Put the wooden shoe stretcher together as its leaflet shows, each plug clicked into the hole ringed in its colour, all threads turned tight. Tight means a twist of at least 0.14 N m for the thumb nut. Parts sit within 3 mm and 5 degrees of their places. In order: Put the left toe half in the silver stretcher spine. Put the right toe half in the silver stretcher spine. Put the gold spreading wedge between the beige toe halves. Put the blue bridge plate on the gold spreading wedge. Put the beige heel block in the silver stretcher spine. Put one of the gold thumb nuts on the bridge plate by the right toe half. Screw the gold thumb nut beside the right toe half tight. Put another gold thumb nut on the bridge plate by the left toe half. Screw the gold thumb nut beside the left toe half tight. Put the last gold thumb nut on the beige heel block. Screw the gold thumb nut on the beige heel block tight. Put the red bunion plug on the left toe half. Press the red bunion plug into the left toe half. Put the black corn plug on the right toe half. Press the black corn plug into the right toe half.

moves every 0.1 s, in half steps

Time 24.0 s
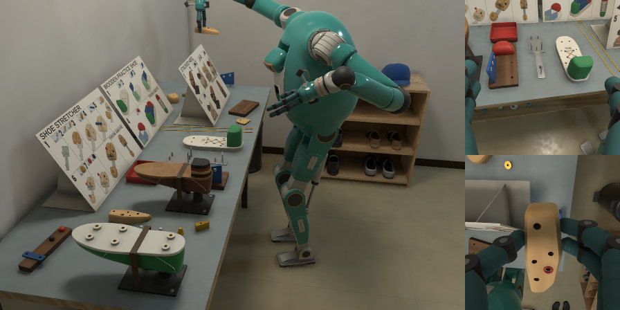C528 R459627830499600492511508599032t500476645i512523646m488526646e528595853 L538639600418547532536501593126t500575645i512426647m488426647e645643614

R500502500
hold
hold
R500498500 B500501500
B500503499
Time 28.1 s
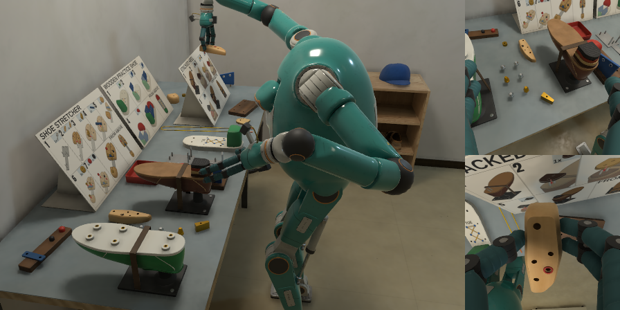C528 R471627739497600493535508593032t500476645i512523646m488526646e543595745 L492639498428548551558501582126t500575645i512426647m488426647e599643485

B504529491
B503526492
B503524493
B503522494
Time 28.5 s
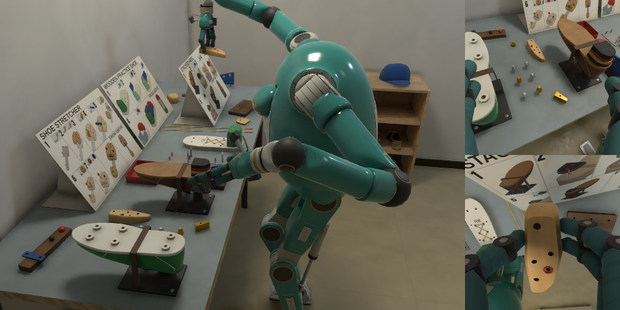C528 R471627730497600493537508593032t500476645i512523646m488526646e543595734 L486639488429548552560500580126t500575645i512426647m488426647e593643473

B503520494
B502518495
B502516495
B502513496
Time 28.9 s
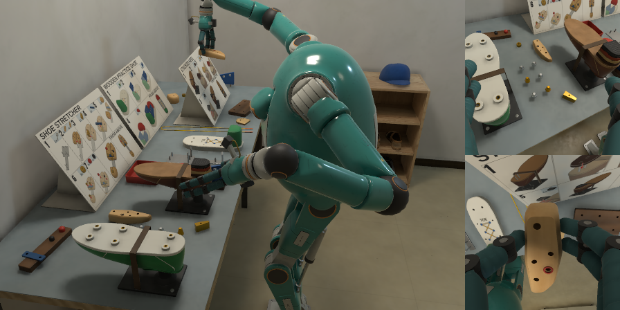C528 R471627724497600493539508592032t500476645i512523646m488526646e543595727 L482639482430548554561500579126t500575645i512426647m488426647e588643465

B502510497
B501508498
B500506498
B500504499
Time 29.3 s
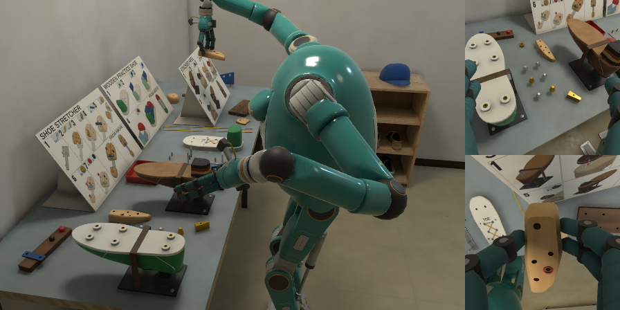C528 R471627721497600493539508592032t500476645i512523646m488526646e543595723 L480639479431548554562500579126t500575645i512426647m488426647e586643461

hold
hold
hold
hold
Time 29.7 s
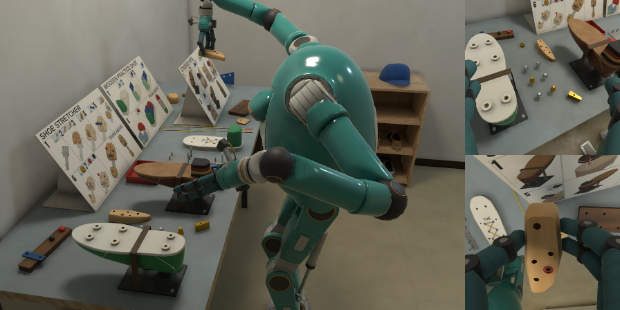C528 R471627721497600493539508592032t500476645i512523646m488526646e543595723 L480639479431548554562501579126t500575645i512426647m488426647e586643461

hold
R495498474500478500500
R489504447500454500500e485494493
R480518424500434500500m500479493e473498491
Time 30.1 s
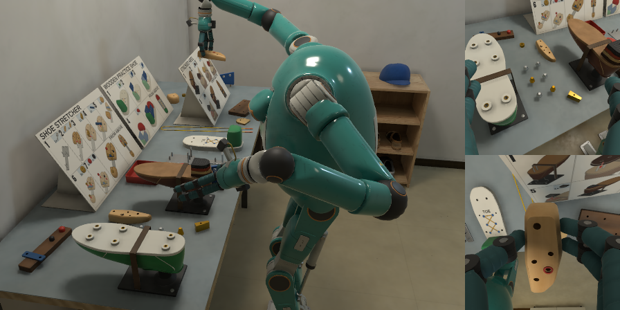C528 R470628716498600493524508597032t500476645i512523646m488526646e541595722 L480639479431548554562501579126t500575645i512426647m488426647e586643461

R475530410500420498500e463510488
R474542402502412498500e454510484
R474542404502410500500e452510481
R474544404500412500500e445518475
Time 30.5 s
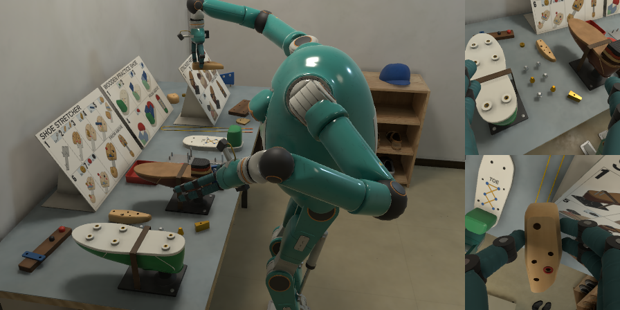C528 R464635695503600495462506592032t500476645i512523646m488526646e532596719 L480639478431548554562501579126t500575645i512426647m488426647e586643461

R474550404500412498500e441526472
R477550406502410498500e441526468
R477552406502410500500e442514464
R475548406500410500500e444510459
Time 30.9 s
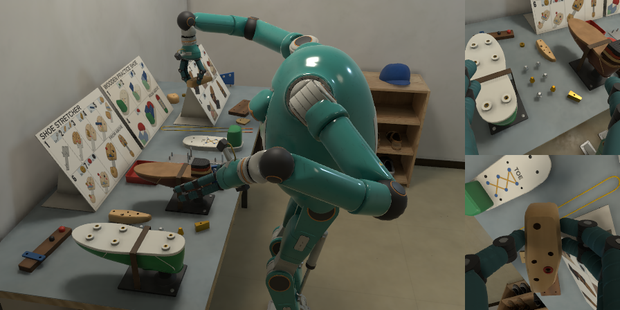C528 R459646675507600499413506549032t500476645i512523646m488526646e519601712 L480639479431548554562501579126t500575645i512426647m488426647e586643461

R477550408500410500500e443518455
R477554408502412500500
R477556408502412502500
R477558410500410502500
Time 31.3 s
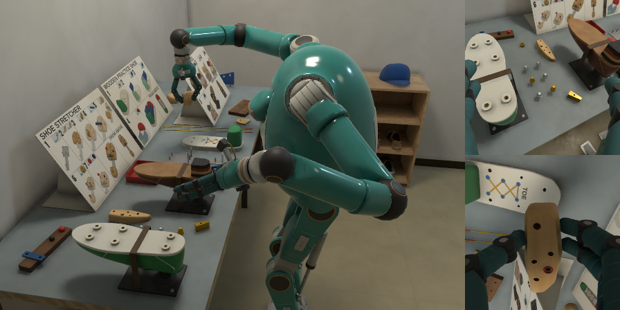C528 R454658655505600505401506485032t500476645i512523646m488526646e507606701 L480639478431548554562501579126t500575645i512426647m488426647e586643461

R477558412500410500500
R477560414500412502500
R480564416500412502500e464526443
R483574427500412502500
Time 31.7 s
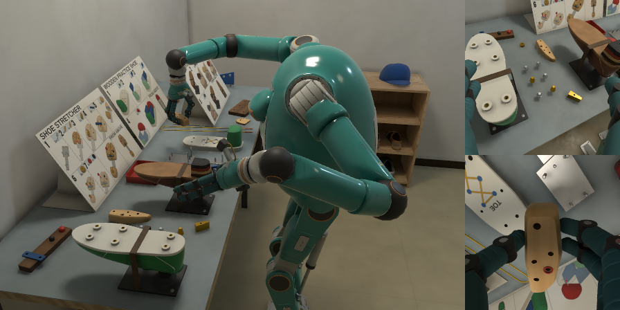C528 R449671636501600508432506427032t500476645i512523646m488526646e498613689 L480639478431548554562501579126t500575645i512426647m488426647e586643461

R486578441500414504500
R493574467498430502500
R497558486498448502500e501538494
R500534498500470502500
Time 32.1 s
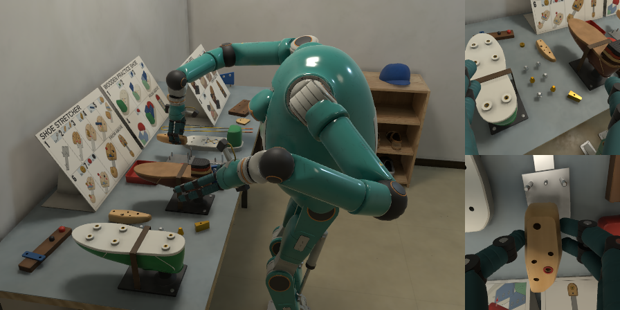C528 R447687628495600507478506403032t500476645i512523646m488526646e495621683 L480639478431548554562501579126t500575645i512426647m488426647e586643461

hold
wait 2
R500500500
hold
R500502500
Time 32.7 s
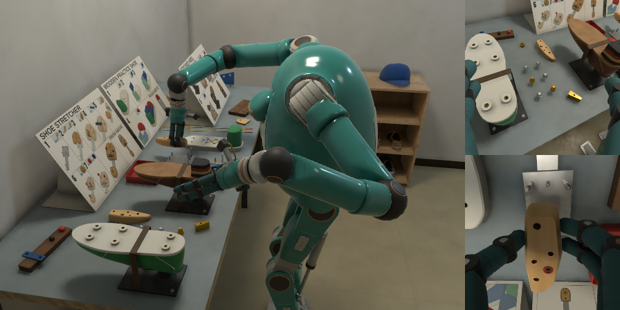C528 R447688628494600507483506402032t500476645i512523646m488526646e496622683 L480639478431548554562501579126t500575645i512426647m488426647e586643461

R500504500
hold
hold
hold
R507500489
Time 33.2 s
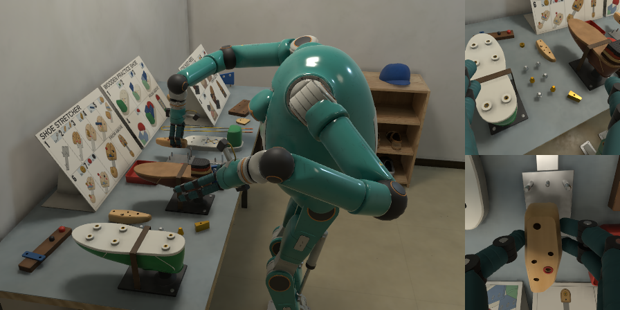C528 R447689628494600507483506402032t500476645i512523646m488526646e496623683 L480639478431548554562501579126t500575645i512426647m488426647e586643461

R512502477
R517504468t500521493m500479492
R519504464500498500500
R515504470
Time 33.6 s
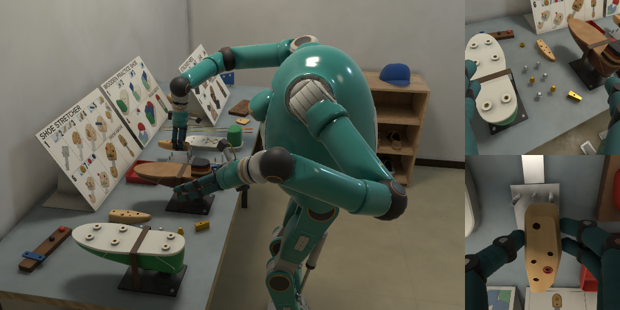C528 R450689621494600507483506402032t500475645i512523646m488525646e495624680 L480639478431548554562501579126t500575645i512426647m488426647e586643461

R510506481
R505506491
R502508498
R500506500
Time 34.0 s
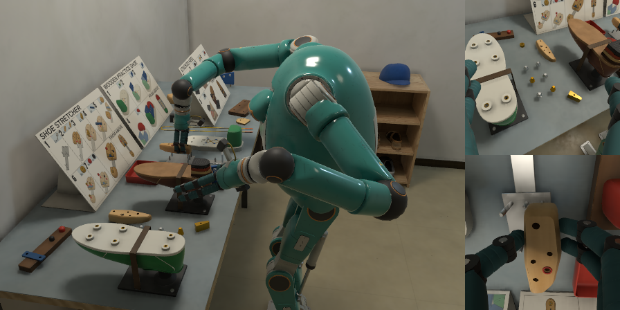C528 R452691619494600507484506402032t500475645i512523646m488525646e494625679 L480639478431548554562501579126t500575645i512426647m488426647e586643461

R500506500
R500506500
R500506500
hold
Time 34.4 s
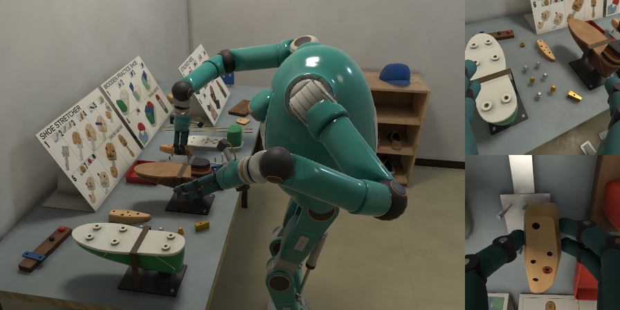C528 R452692619494600507484506402032t500475645i512523646m488525646e494626679 L480639478431548554562501579126t500575645i512426647m488426647e586643461

hold
hold
R500506500
R500510500
R500510500
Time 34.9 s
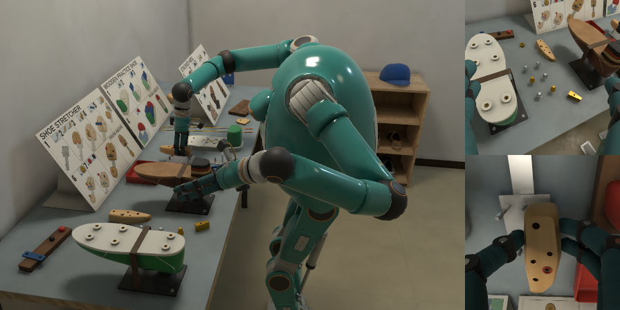C528 R452693619494600507484506402032t500475645i512523646m488525646e494626678 L480639478431548554562501579126t500575645i512426647m488426647e586643461

R500508500
R500506500
hold
hold
R500502500
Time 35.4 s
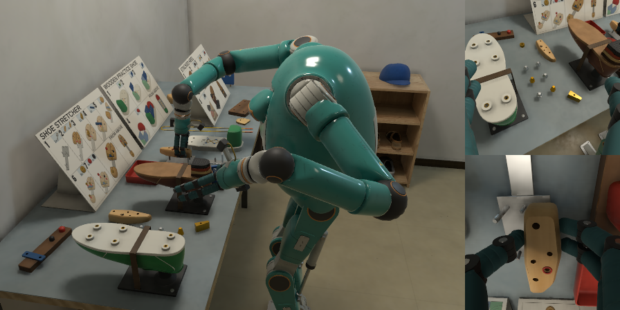C528 R452695619494600507484506402032t500475645i512523646m488525646e494627678 L480639478431548554562501579126t500575645i512426647m488426647e586643461

R500502502
R500502502
hold
R498502500
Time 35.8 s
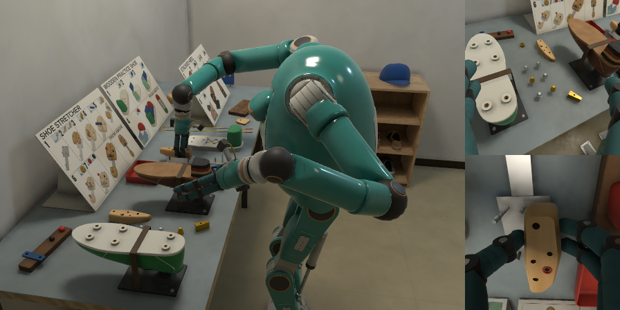C528 R452695619494600507484506402032t500475645i512523646m488525646e495627678 L480639478431548554562501579126t500575645i512426647m488426647e586643461

hold
R500504500
hold
hold
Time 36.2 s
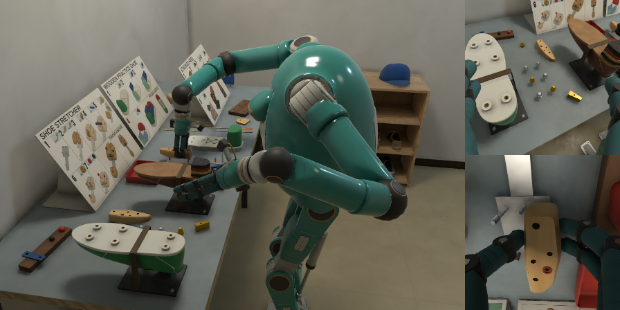C528 R452696619494600507484506402032t500475645i512523646m488525646e494628678 L480639478431548554562501579126t500575645i512426647m488426647e586643461

hold
R500504500
R502510500
R502512500
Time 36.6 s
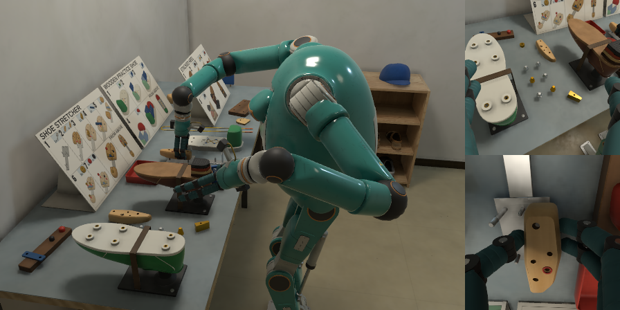C528 R452697619494600507484506402032t500475645i512523646m488525646e495628678 L480639478431548554562501579126t500575645i512426647m488426647e586643461

R500508500
R500506500t500522492i500485496
R500504500
R500506500
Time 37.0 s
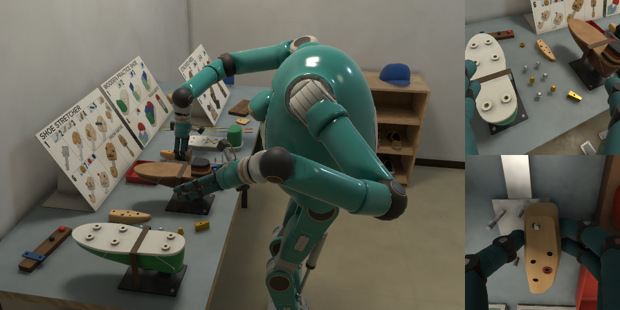C528 R452698619494600507484506402032t500475645i512523646m488525646e495629678 L480639478431548554562501579126t500575645i512426647m488426647e586643461

R500508500
R500512500
R500516500
R500516500
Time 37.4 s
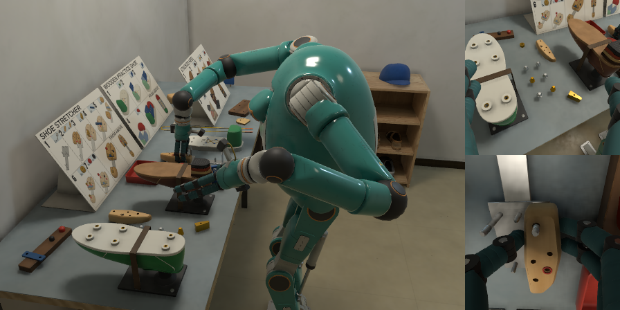C528 R452701619494600507484506402032t500475645i512523646m488525646e495630677 L480639478431548554562501579126t500575645i512426647m488426647e586643461

R500512500
hold
hold
hold
Rt500512497i500492498m500490497
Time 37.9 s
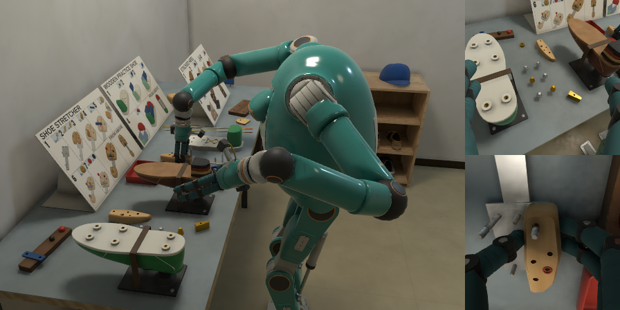C528 R452702619494600507484506402032t500475645i512523646m488525646e495631677 L480639478431548554562500579126t500575645i512426647m488426647e586643461

Rt500499500i500499500m500499500
Rt500498500i500501500m500501500
Rt500497500i500503500m500502500
R500502502t500497500i500504500m500504500
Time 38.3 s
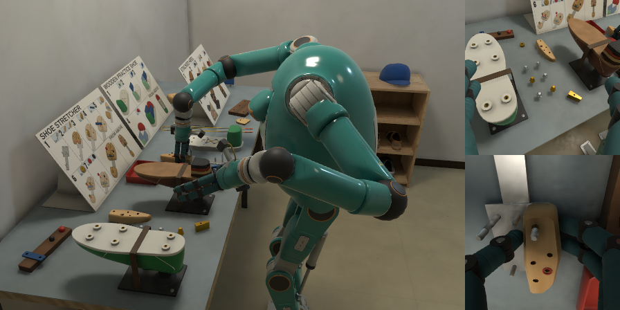C528 R452702619494600507484506402037t500472645i512525647m488527646e495631677 L480639478431548554562501579126t500575645i512426647m488426647e586643461

Rt500495500i500508500m500506500
Ri500506500
Rm500502500
hold
hold
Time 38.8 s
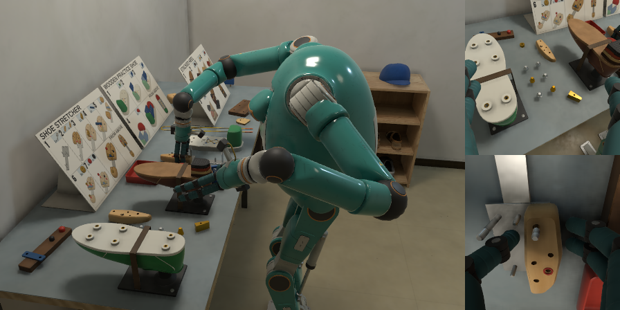C528 R452702619494600507484506401047t500467645i512532647m488532646e495631677 L480639478431548554562501579126t500575645i512426647m488426647e586643461

R500494500
R500484500
R500470500
R500460500
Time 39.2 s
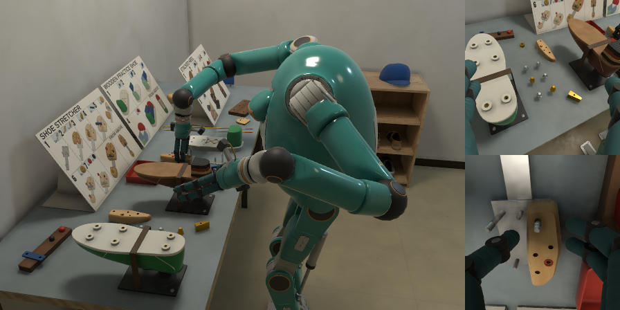C528 R452698619494600507484506402047t500467645i512532647m488532646e495630678 L480639478431548554562501579126t500575645i512426647m488426647e586643461

R500462500
R502472500
R500482500
hold
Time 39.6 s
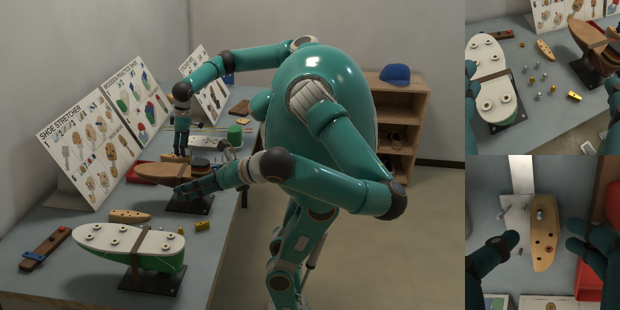C528 R452692619494600507484506402047t500467645i512532647m488532646e494626679 L480639478431548554562501579126t500575645i512426647m488426647e586643461

R500498500
hold
hold
R500484500497516494500 L489498509494492497500t500492500i500509500m500509500
R498466502495536486500 L474500523485484491500t500488500i500512500m500512500
